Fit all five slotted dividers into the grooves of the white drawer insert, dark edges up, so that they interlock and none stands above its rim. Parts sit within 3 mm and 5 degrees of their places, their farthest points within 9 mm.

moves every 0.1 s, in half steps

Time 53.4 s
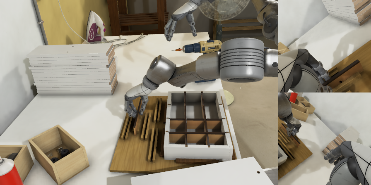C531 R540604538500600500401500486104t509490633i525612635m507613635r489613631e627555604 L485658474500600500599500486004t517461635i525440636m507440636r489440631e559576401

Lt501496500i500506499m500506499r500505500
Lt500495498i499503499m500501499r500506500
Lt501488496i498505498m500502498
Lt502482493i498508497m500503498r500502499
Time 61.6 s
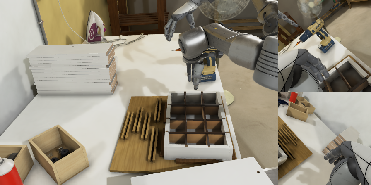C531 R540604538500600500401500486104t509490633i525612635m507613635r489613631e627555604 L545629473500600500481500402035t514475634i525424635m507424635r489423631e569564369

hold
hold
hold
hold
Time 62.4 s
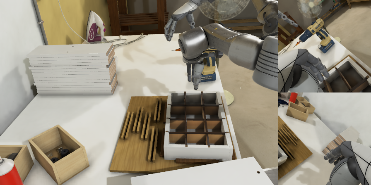C531 R540604538500600500401500486104t509490633i525612635m507613635r489613631e627555604 L545629473500600500481500402035t514475634i525424635m507424635r489423631e569564369

done
